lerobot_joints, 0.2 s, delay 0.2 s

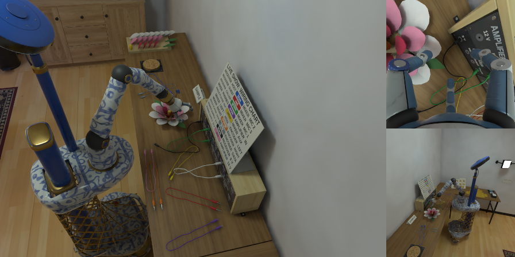R joints -25 33 -8 110 116 -15 -22, 616 108 146, 56 -12 -82, 11 -97 22, 82, tips 0 -48 147, 45 26 147, -42 24 147. Torso joints 581. Base. Camera -64 -997 1430, 38 56 -74, 86 -52 5
{"j1.pos": -24.8, "j2.pos": 32.7, "j3.pos": -7.9, "j4.pos": 110.1, "j5.pos": 116.5, "j6.pos": -14.9, "j7.pos": -21.6, "grip.pos": 58, "thumb_x.pos": 0.0, "thumb_y.pos": -47.7, "thumb_z.pos": 146.6, "index_x.pos": 44.7, "index_y.pos": 25.7, "index_z.pos": 146.9, "middle_x.pos": -41.7, "middle_y.pos": 23.9, "middle_z.pos": 146.7, "t1.pos": 581.3, "forward.pos": 0.0, "left.pos": 0.0, "turn_left.pos": 0.0}

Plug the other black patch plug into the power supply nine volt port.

{"j1.pos": -19.2, "j2.pos": 24.9, "j3.pos": -5.0, "j4.pos": 119.0, "j5.pos": 109.7, "j6.pos": -8.0, "j7.pos": -34.4, "grip.pos": 56, "thumb_x.pos": 0.0, "thumb_y.pos": -47.9, "thumb_z.pos": 146.7, "index_x.pos": 41.6, "index_y.pos": 23.8, "index_z.pos": 147.0, "middle_x.pos": -42.2, "middle_y.pos": 24.0, "middle_z.pos": 146.6, "t1.pos": 581.3, "forward.pos": 0.0, "left.pos": 0.0, "turn_left.pos": 0.0}
